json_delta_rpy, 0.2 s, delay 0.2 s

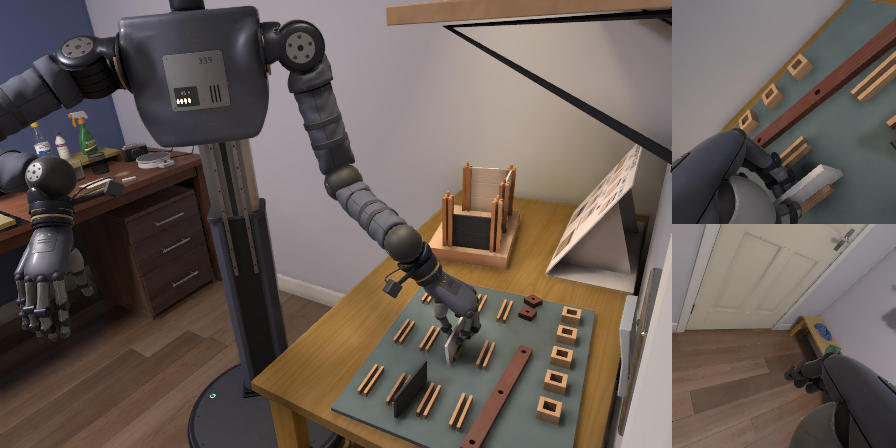R 483 -208 253, 0 0 -100, 100 0 0, 96, tips 15 -12 123, 21 106 124, 4 106 125, -13 107 122, -28 104 102. L 442 459 46, -12 9 -99, -61 -79 0, 4, tips 15 -36 125, 24 -54 126, 7 -55 125, -10 -40 66, -21 -40 59. Base. Camera 1176 178 664, -90 7 -42, 12 99 -9

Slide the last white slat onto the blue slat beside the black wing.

{"left": {"position": {"x": -0.6, "y": 0.5, "z": 14.2}, "grip": 0.00, "thumb": {"thumb_x": 0.5, "thumb_y": -5.1, "thumb_z": -0.5}, "index": {"index_x": -0.9, "index_y": 1.8, "index_z": -0.9}, "middle": {"middle_x": 0.1, "middle_y": -2.2, "middle_z": -0.7}, "ring": {"ring_x": 0.0, "ring_y": -0.1, "ring_z": -2.9}, "little": {"little_x": 0.6, "little_y": 0.1, "little_z": -1.4}}}
